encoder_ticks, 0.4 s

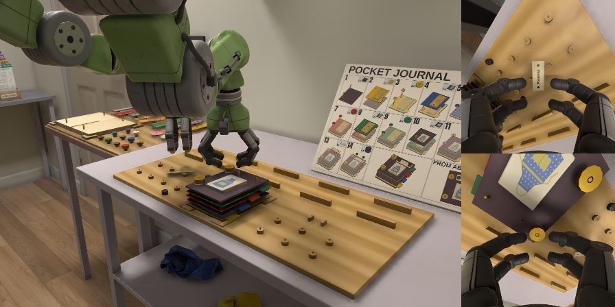R joints -33 7 23 68 145 110 47, 476 68 869, 10 8 -99, -65 76 0, 30, tips 18 -23 130, 18 23 131, -18 22 131, -18 -22 130. L joints 10 -15 62 41 49 -119 -102, 456 225 866, -12 -17 -98, 66 72 -20, 33, tips 19 25 131, 18 -25 131, -18 -24 131, -18 24 130. Torso joints 821. Base. Camera -100 -529 1183, 66 68 -33, 71 -70 -2
1668,2126,2313,2819,3700,3302,2584,30,18,-23,130,18,23,131,-18,22,131,-18,-22,130,2160,1879,2755,2516,2606,693,891,33,19,25,131,18,-25,131,-18,-24,131,-18,24,130,821,0,0,2048

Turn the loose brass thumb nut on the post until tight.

1689,2118,2353,2773,3759,3333,1962,31,18,-24,130,18,24,130,-18,22,130,-18,-22,129,2160,1879,2755,2516,2606,693,891,33,19,25,131,18,-25,131,-18,-25,131,-18,25,130,821,0,0,2048
